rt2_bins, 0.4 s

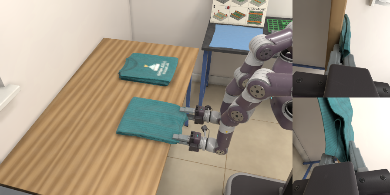R 541 -102 -7, 100 0 -4, 4 0 100, 34. L 534 102 7, 100 0 0, 0 0 100, 10. Base. Camera 351 1050 1090, 25 -72 -65, -96 -29 -4

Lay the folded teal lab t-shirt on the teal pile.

0 128 128 128 128 128 128 180 127 129 129 128 128 128 235 128 128 128
